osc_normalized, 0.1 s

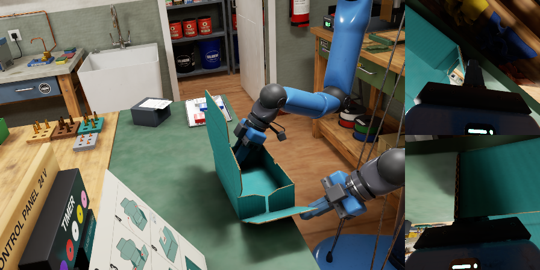R 561 -120 926, 55 -10 -83, 11 99 -5, 14. L 508 173 922, 66 -42 -62, 9 86 -49, 0. Base. Camera 893 715 1493, -25 -85 -46, -94 33 -11

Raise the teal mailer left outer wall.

[0.000, 0.000, 0.000, 0.000, 0.000, 0.000, 0.90, -0.008, -0.048, 0.051, -0.011, -0.001, 0.000, 1.00, 0.000, 0.000, 0.000]
